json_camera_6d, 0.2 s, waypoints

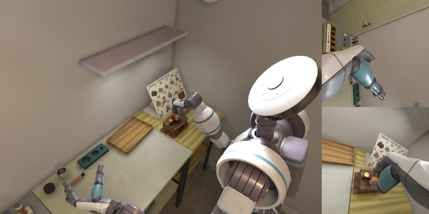R 117 58 1510, -4 73 68, -45 -62 64, 19, tips 19 37 153, 34 76 155, 9 78 154. L -298 273 834, -40 -67 63, 88 -46 6, 119, tips 21 14 152, 30 -130 154, 6 -130 154. Base. Camera 2001, 4 -78 -63
{"right": {"position": [0.117, 0.058, 1.510], "rotation": [-0.894, 0.276, -0.354, -0.447, -0.622, 0.643], "gripper": 0.019, "thumb": [0.019, 0.037, 0.153], "index": [0.034, 0.076, 0.155], "middle": [0.009, 0.078, 0.154]}, "left": {"position": [-0.298, 0.273, 0.834], "rotation": [-0.248, -0.579, -0.777, 0.884, -0.463, 0.063], "gripper": 0.119, "thumb": [0.021, 0.014, 0.152], "index": [0.030, -0.130, 0.154], "middle": [0.006, -0.130, 0.154]}, "base": [0.000, 0.000, 0.000]}

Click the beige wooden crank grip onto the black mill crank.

{"right": {"position": [0.144, 0.058, 1.515], "rotation": [-0.827, 0.350, -0.440, -0.560, -0.577, 0.594], "gripper": 0.003, "thumb": [0.024, 0.051, 0.149], "index": [0.032, 0.069, 0.153], "middle": [0.009, 0.070, 0.151]}, "left": {"position": [-0.298, 0.273, 0.834], "rotation": [-0.248, -0.579, -0.777, 0.884, -0.464, 0.064], "gripper": 0.119, "thumb": [0.021, 0.013, 0.152], "index": [0.030, -0.130, 0.154], "middle": [0.006, -0.130, 0.154]}, "base": [0.000, 0.000, 0.000]}
